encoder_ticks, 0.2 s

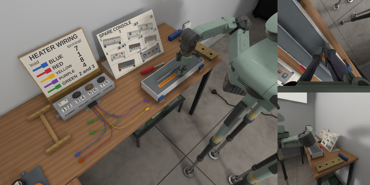R joints 49 101 -66 137 -65 97 -150, 496 116 117, 0 0 -100, -89 46 0, 5. Torso joints 618. Base. Camera -41 705 960, 51 -28 -81, -51 -86 -2
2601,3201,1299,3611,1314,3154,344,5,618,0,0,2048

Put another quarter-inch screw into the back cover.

2604,3195,1290,3618,1303,3150,344,0,618,0,0,2048
